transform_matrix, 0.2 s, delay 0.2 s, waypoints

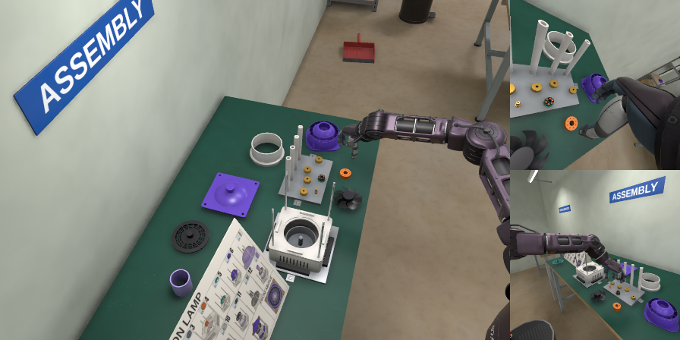R 492 -577 152, 0 1 -100, 65 -76 -1, 51, tips 12 7 105, 20 71 105, 6 71 105, -8 34 55, -18 33 50. Base. Camera 452 411 1124, 23 -63 -74, -95 -30 -3
matrix: 0.760 0.649 -0.003 0.492 0.649 -0.760 0.005 -0.577 0.001 -0.006 -1.000 0.152; gripper: 0.051; thumb: 0.012 0.007 0.105; index: 0.020 0.071 0.105; middle: 0.006 0.071 0.105; ring: -0.008 0.034 0.055; little: -0.018 0.033 0.050
base: 0.000 0.000 0.000

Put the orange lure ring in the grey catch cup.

matrix: 0.766 0.643 -0.002 0.487 0.643 -0.766 0.001 -0.599 -0.001 -0.002 -1.000 0.067; gripper: 0.050; thumb: 0.013 0.008 0.104; little: -0.018 0.033 0.049
base: 0.000 0.001 0.000
